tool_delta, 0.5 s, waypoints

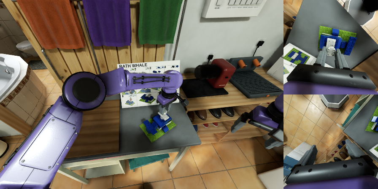R 397 397 190, 0 100 0, -82 0 57, 94. L 124 499 385, 0 100 -1, -82 -1 -57, 30. Base. Camera 634, 0 70 71, 100 0 0

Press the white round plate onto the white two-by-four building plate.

R501501500 L500497516501500501470 B500500500
